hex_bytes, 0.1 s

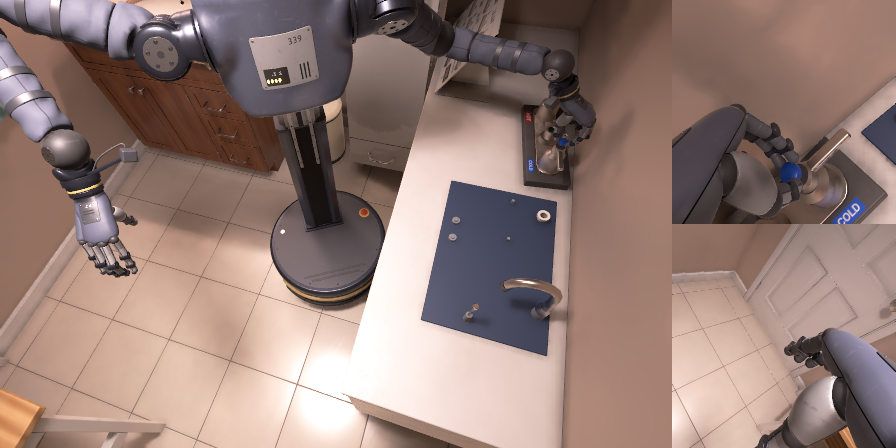R -495 688 351, 0 100 0, 21 0 -98, 96, tips 15 -12 123, 21 106 124, 4 106 125, -13 107 122, -28 104 102. L 564 857 712, -2 100 -4, -89 0 46, 15, tips 15 -30 124, 24 -58 126, 7 -62 126, -10 -43 56, -22 -41 51. Base. Camera 1011, -7 87 48, 100 8 0

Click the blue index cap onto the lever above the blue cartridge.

80080080080080080000080080080080080080080080080080080080080080080080280781F800800800FF0800800800800800800800800800800800800800800800800800800
